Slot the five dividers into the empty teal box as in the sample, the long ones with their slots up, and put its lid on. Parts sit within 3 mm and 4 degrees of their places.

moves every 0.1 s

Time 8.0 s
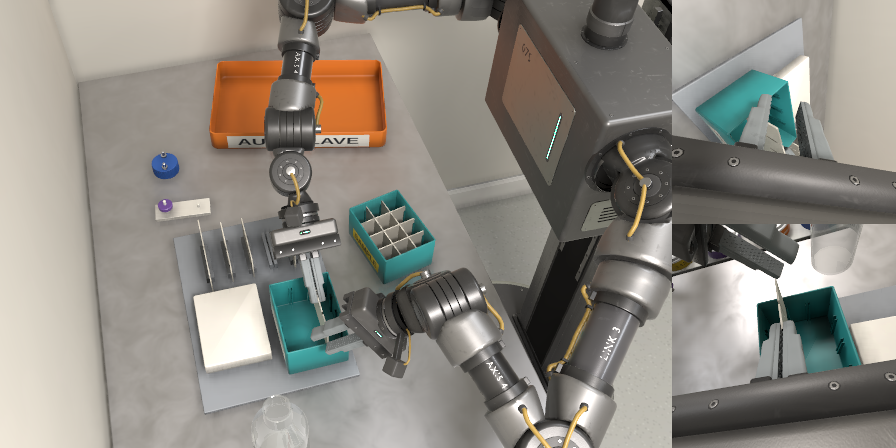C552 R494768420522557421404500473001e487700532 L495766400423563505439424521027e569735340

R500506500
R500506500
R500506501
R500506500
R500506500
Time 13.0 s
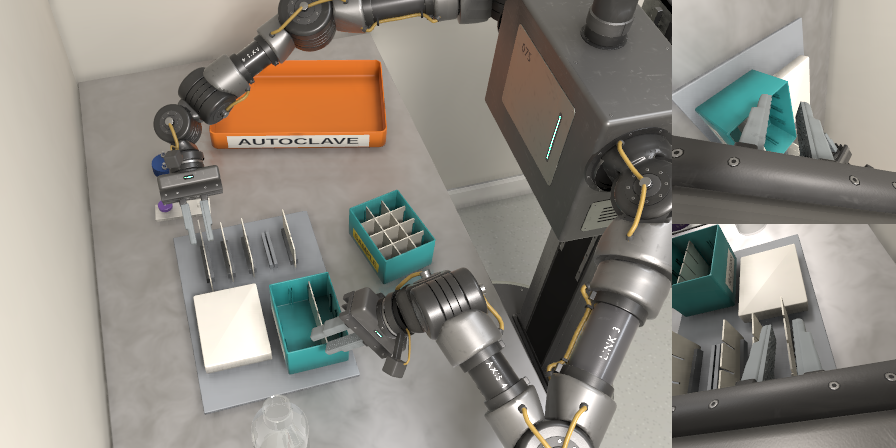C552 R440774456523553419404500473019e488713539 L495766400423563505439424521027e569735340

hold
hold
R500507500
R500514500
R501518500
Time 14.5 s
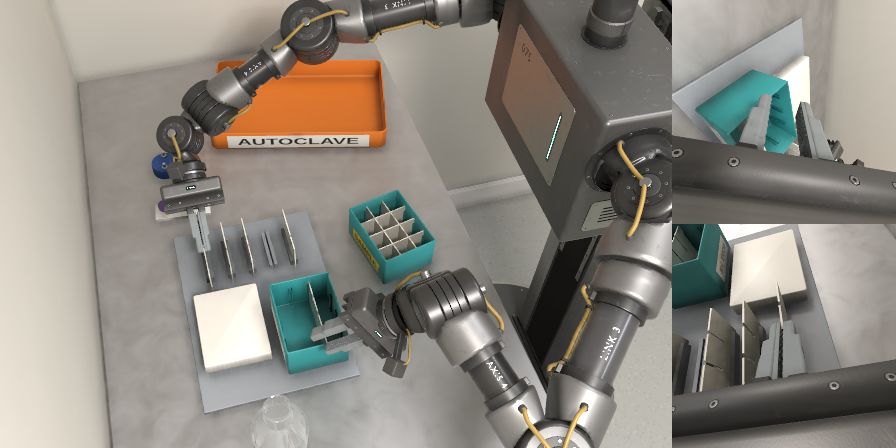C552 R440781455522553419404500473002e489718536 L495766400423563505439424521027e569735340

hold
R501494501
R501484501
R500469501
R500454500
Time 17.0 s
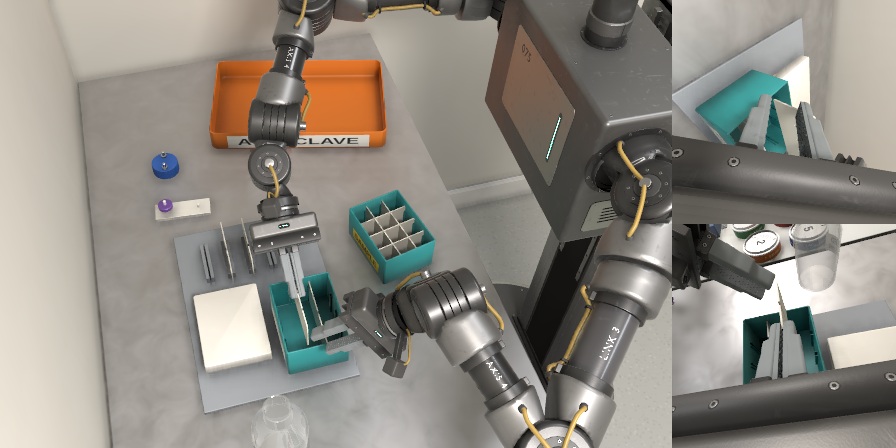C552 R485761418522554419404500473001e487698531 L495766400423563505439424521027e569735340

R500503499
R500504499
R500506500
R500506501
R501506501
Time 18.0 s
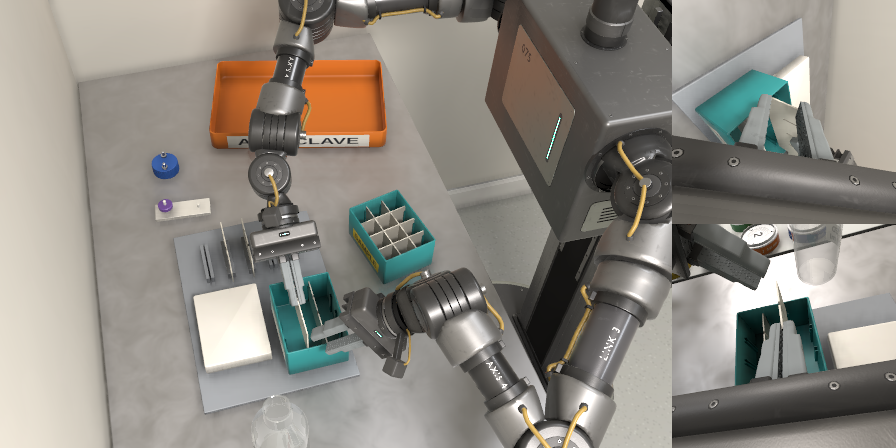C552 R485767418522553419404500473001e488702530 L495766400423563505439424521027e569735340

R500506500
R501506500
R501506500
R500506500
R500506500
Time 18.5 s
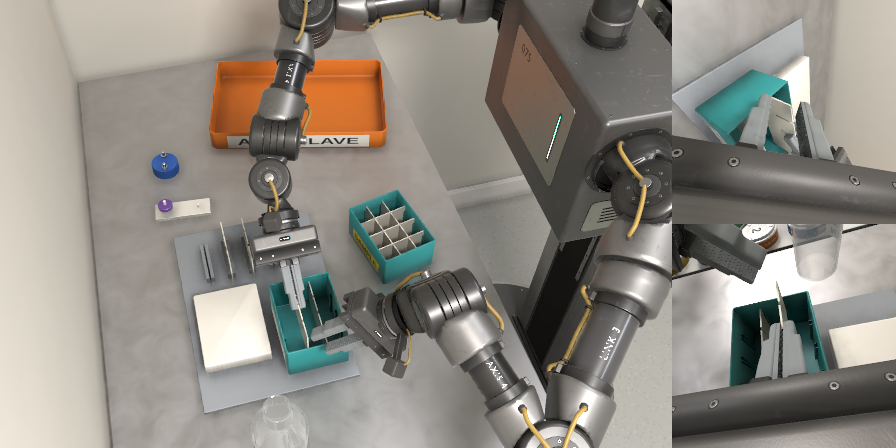C552 R485770418522554419404500473001e488704529 L495766400423563505439424521027e569735340

R500506500
R500505500
R500505500
R500505500
R500506501
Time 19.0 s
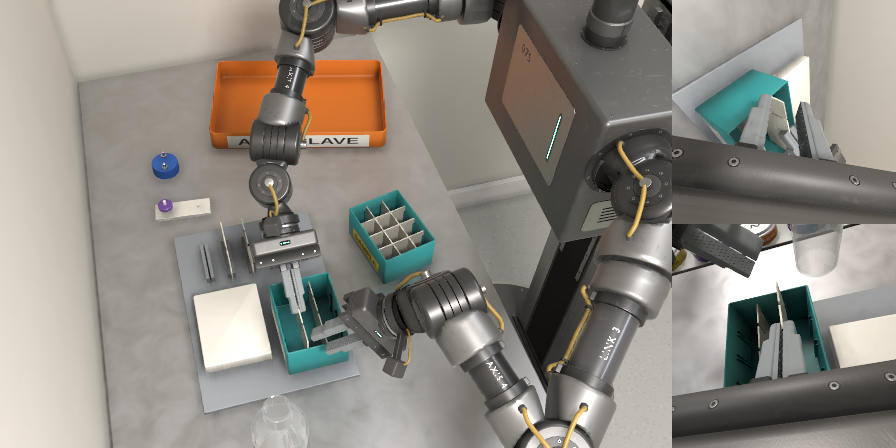C552 R485773417522554419404500473001e488706529 L495766400423563505439424521027e569735340

R500506501
R500506500
R501506500
R501505500
R500505500
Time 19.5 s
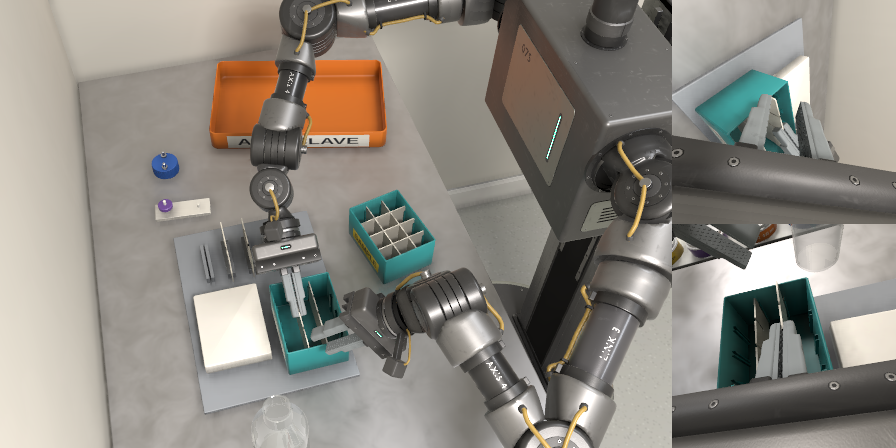C552 R486776418522553419404500473001e488708529 L495766400423563505439424521027e569735340

R500506500
R500506500
R500506500
R500505500
R500506501
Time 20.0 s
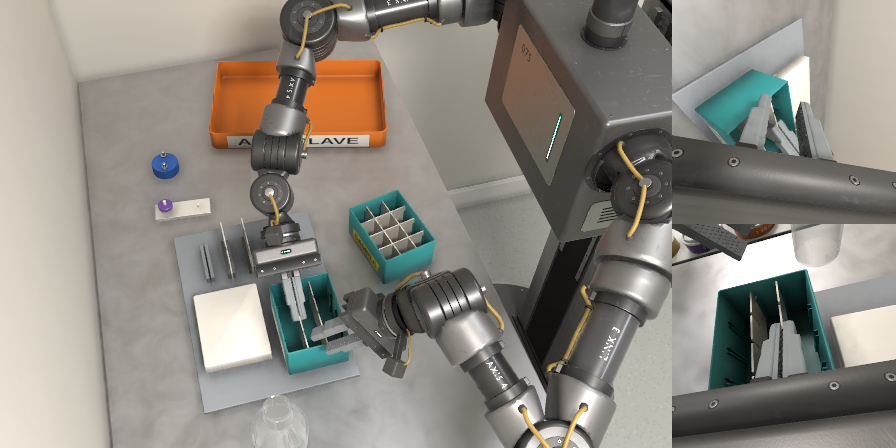C552 R486779417522553419404500473001e488710528 L495766400423563505439424521027e569735340

R500505501
R500505500
R500503500
hold
hold
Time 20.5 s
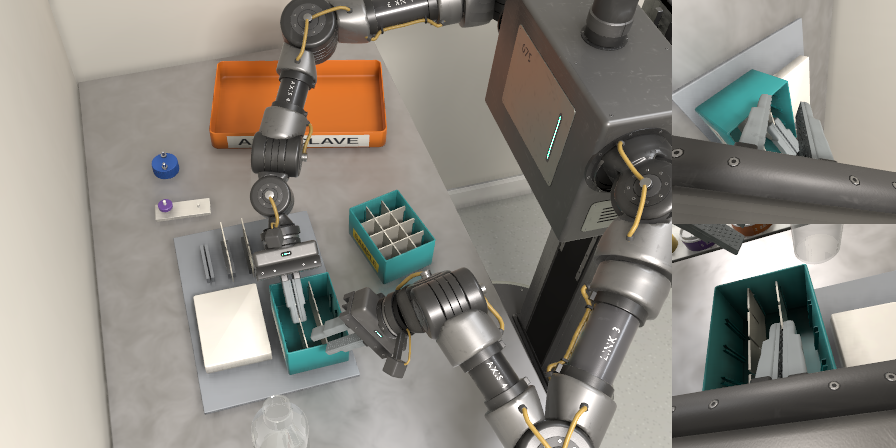C552 R486780418522553419404500473001e489712528 L495766400423563505439424521027e569735340

R500501500500500500518
hold
hold
hold
R500494500
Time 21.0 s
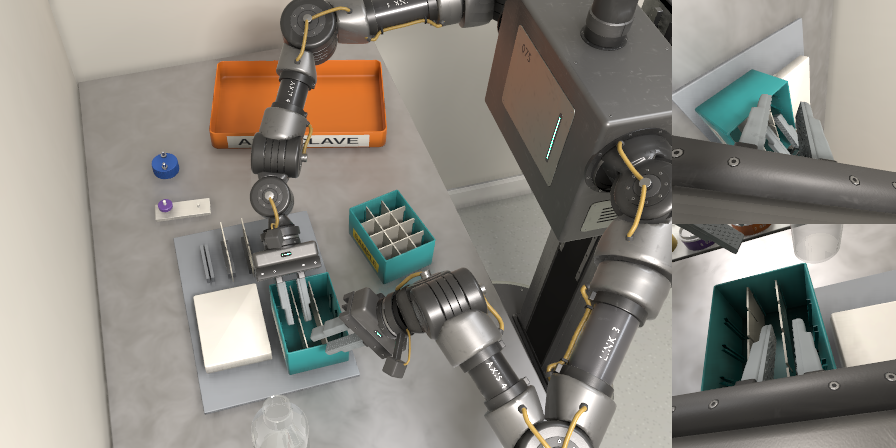C552 R485780418522553419404500473019e489712528 L495766400423563505439424520027e569735340

R500484500
R500471503
R499461508e496467511
R497461522501500500500e495464524
R495466543502500500500
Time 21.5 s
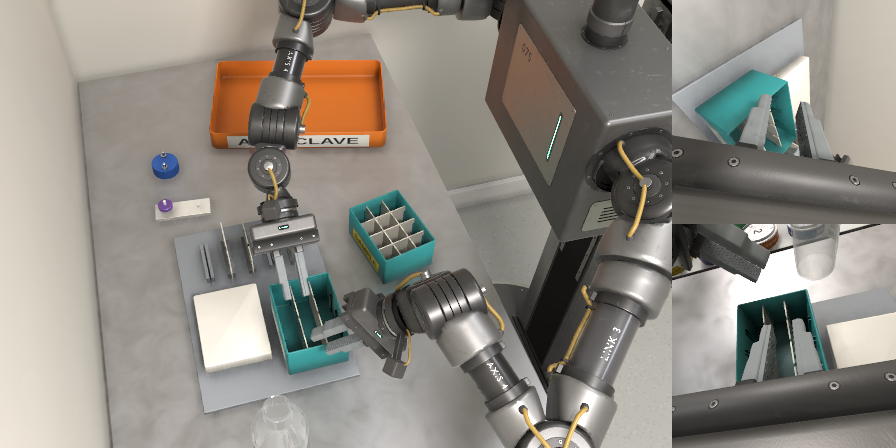C552 R485766421522554419404500474019e487700533 L495766400423563505439424521027e569735340

R494477561502500500500
R492486570502500500500
R492497571502499500500
R492506570502499500500
R494516560502499500500e510498545
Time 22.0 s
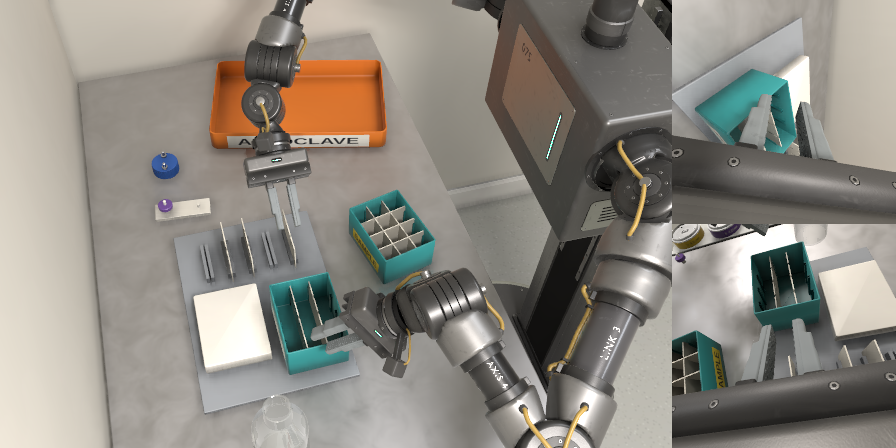C552 R480761457522557421403500474019e489692562 L495766400423563505439424521027e569735340

R496527543502499500500
R497532524
R499530510
R500521502
hold
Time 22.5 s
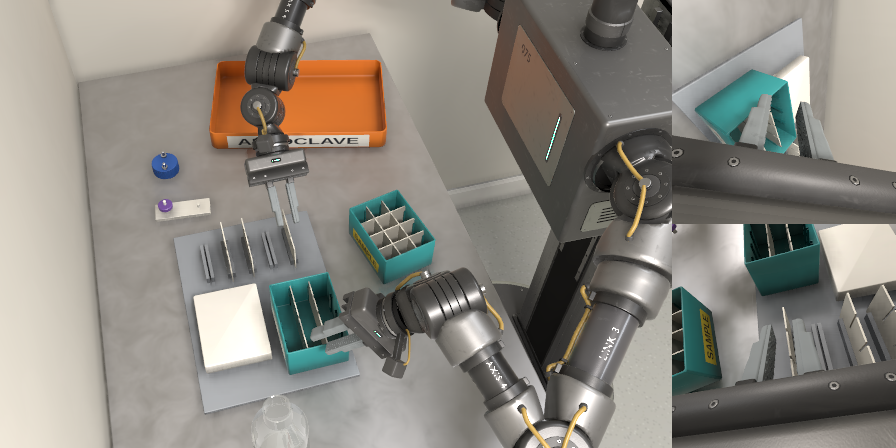C552 R479774466522558422404500473019e490697569 L495766400423563505439424520027e569735340

R500502500
hold
hold
R500507500
R500514501e502515502
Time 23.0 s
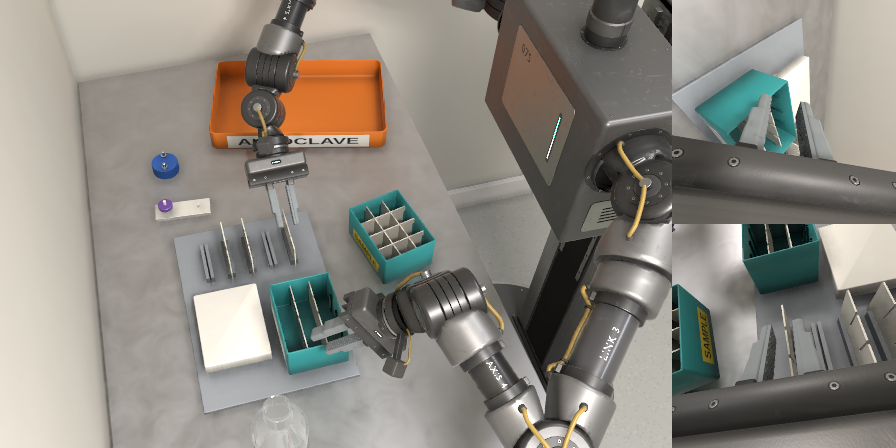C552 R479776466522558422404500473019e490698568 L495766400423563505439424521027e569735340

R500518501e500519500
R500517501e500516499
R500511500
hold
hold
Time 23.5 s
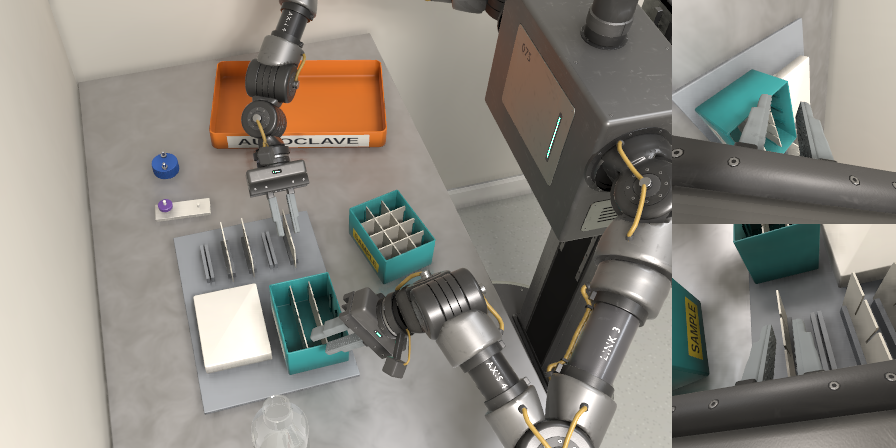C552 R479781466522558422404500473019e490704568 L495766400423563505439424521027e569735340

hold
hold
hold
R500500500500500500481
hold
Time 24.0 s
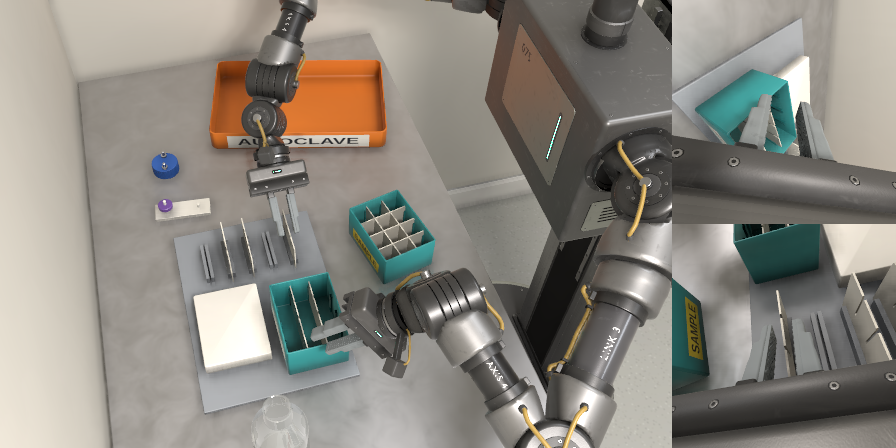C552 R479781466522558422404500473019e490704568 L495766400423563505439424521027e569735340

hold
hold
R500494500
R500483500
R500468500
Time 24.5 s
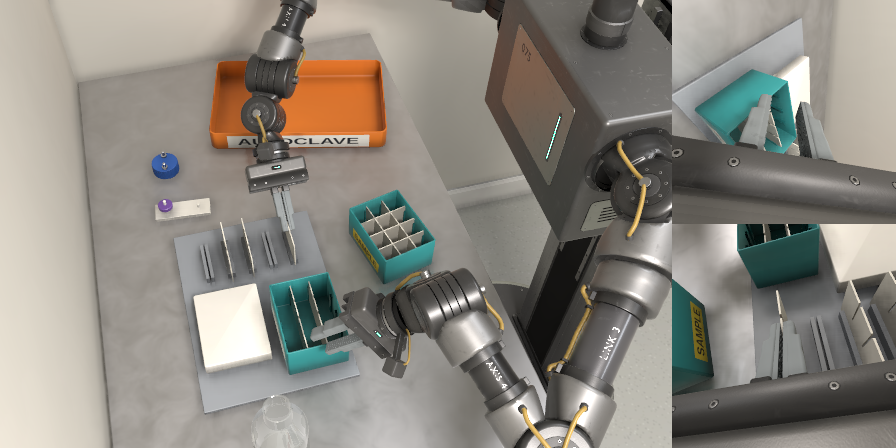C552 R479777466522558422404500473001e490703569 L495766400423563505439424521027e569735340

R501455500
R499451499501503496500
R497460497501507489500
R493475494502514479500 L499499503
R489484491502521469500 L496497507501499500500e487492505
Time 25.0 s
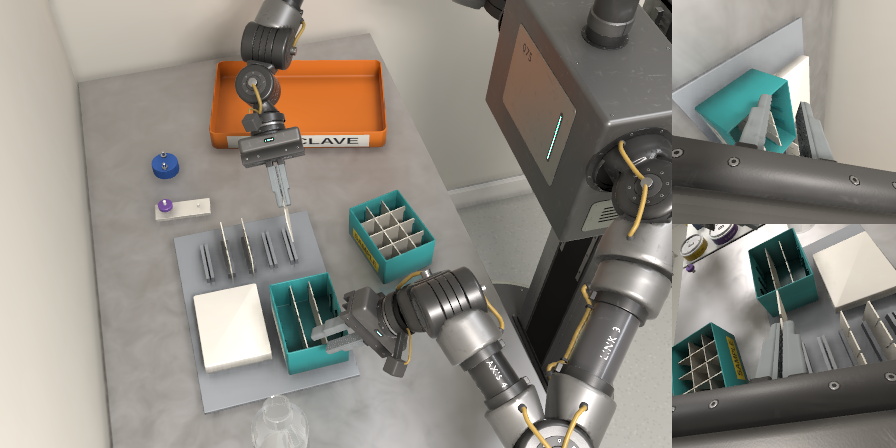C552 R477758464522556420403520486001e491693573 L495765400423563505439423520027e569734340

R485491488503525462500 L492493515502498500500e474482507
R484494488503527459500 L490488523505497501500e465471513
R484496487503527459500 L488484529508495501500e457465519
R484497488503527459500 L488482533511493502500e453455525
R484498487503527459500 L487480536513491502500e450446531
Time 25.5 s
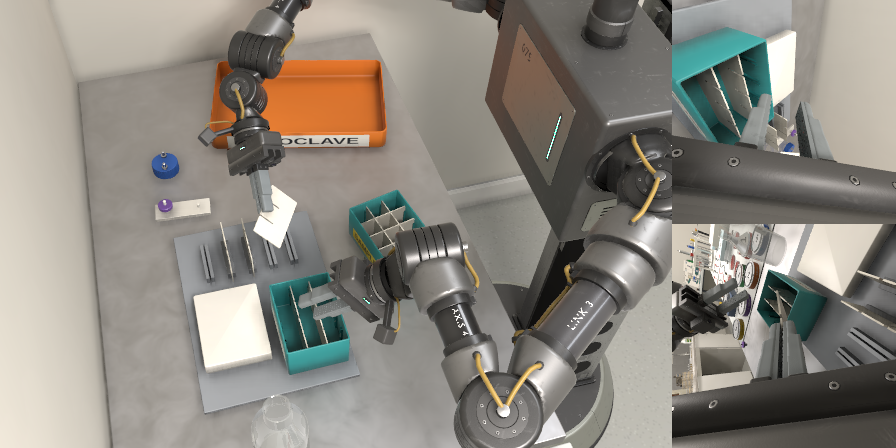C552 R470756459520547414437573525001e491703571 L490760412421561506440421508027e551720347

R483499487503527459500 L486479537514490503500e452442538
R482500486504527460500 L484479537516489503500e458442543
R480501485504527460500 L483480538517489503500e464444547
R480501485503526461500 L480483536517489503500e470450548
R480500485503524464500 L476487534516489503500e478459545
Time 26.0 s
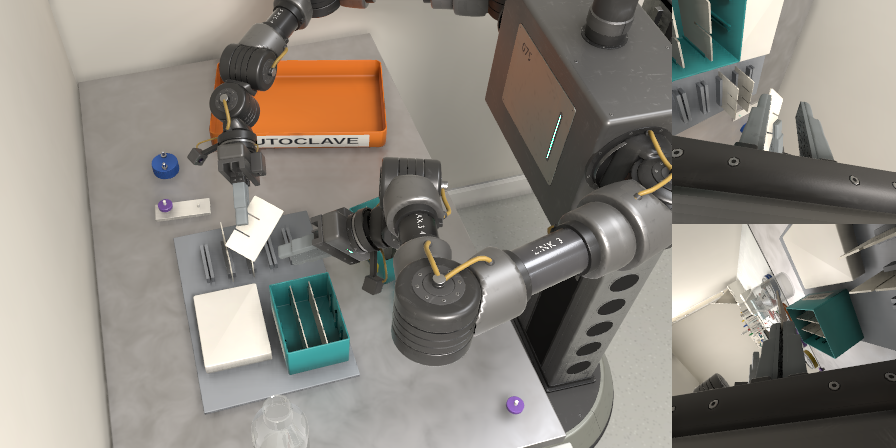C552 R460756451509542410521588543001e490712566 L480749432415553507447420472027e530692368

R482500487502519472500 L474496527513491502500e487477531
R484499487502513481500 L472504517508495502500e495498511
R489499490501508489500 L473511508504498501500e501519494
R495499494 L475515503e503530487
L479513502
